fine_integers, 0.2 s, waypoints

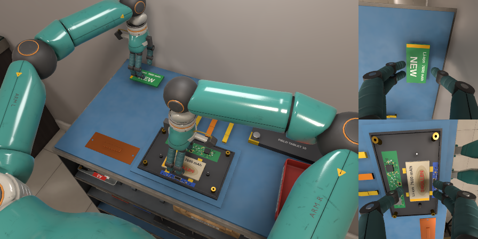R 397 -3 63, -2 0 -100, -100 1 2, 59, tips 0 -39 145, 12 38 146, -12 38 146. L 663 258 64, 0 -1 -100, 100 0 0, 52, tips 0 35 145, 12 -33 146, -12 -33 147. Base. Camera 64 -163 700, 55 27 -79, 41 -91 -4
39662,-255,6329,21965,-22244,-194,5941,0,-3883,14519,1151,3756,14637,-1151,3780,14642,66299,25750,6420,22209,22185,-78,5160,0,3526,14544,1151,-3338,14646,-1151,-3349,14658,0,0,0

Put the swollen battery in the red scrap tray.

39666,-255,6029,21815,-22369,-267,5818,0,-3646,14520,1151,3524,14639,-1152,3545,14643,66210,25711,6425,22378,22079,-134,5204,0,3519,14549,1152,-3375,14651,-1151,-3386,14663,6,8,3
